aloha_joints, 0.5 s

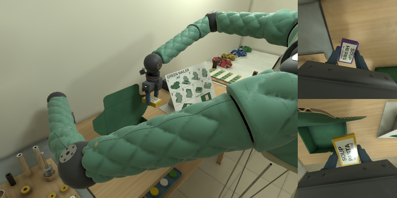R joints 85 37 -105 116 77 -76 86, 640 -70 226, 0 0 -100, -7 -100 0, 57. L joints 57 29 -65 62 61 -83 -2, 946 264 71, -1 0 -100, -51 -86 0, 44. Torso joints 874. Base. Camera 179 661 770, 47 -71 -53, -83 -56 2
[0.989, 0.503, -1.131, 1.089, 1.061, -1.447, -0.029, 0.40, 1.480, 0.647, -1.836, 2.031, 1.351, -1.322, 1.493, 0.51, 0.874, 0.000, 0.000, 0.000]

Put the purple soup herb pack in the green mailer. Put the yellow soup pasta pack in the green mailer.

[0.969, 0.572, -1.118, 1.222, 1.068, -1.484, 0.049, 0.39, 1.321, 0.473, -1.880, 1.834, 1.214, -1.231, 1.661, 0.50, 0.874, 0.000, 0.000, 0.000]
